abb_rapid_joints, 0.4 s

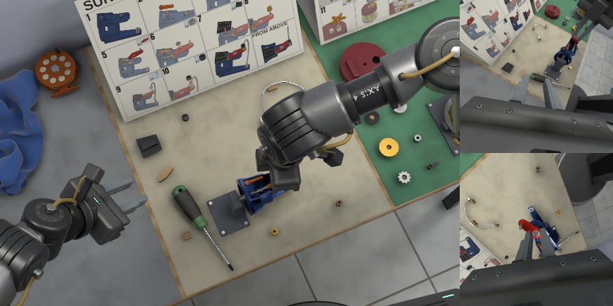R joints 105 1 -107 102 -70 11 116, 459 -12 153, 1 0 -100, -96 26 -1, 16. L joints 113 63 -124 119 -29 14 -100, 504 248 213, 24 -66 -71, -94 -34 0, 30. Torso joints 737. Base. Camera 153 192 1372, 29 -10 -95, -36 -93 -1
T_ROB_R: MoveAbsJ [105.0,1.2,-107.4,102.2,-70.3,10.7,115.9], vmax, fine, tool0;
T_ROB_R: g_MoveTo 16.3;
T_ROB_L: MoveAbsJ [112.9,62.7,-123.9,118.6,-29.4,13.6,-100.2], vmax, fine, tool0;
T_ROB_L: g_MoveTo 29.9;
Set_torso [736.8];
Set_base [0.0,0.0,0.0];

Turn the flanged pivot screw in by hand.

T_ROB_R: MoveAbsJ [108.4,0.2,-112.1,102.8,-64.6,13.0,69.5], vmax, fine, tool0;
T_ROB_L: MoveAbsJ [112.8,62.6,-123.9,118.6,-29.3,13.4,-100.2], vmax, fine, tool0;
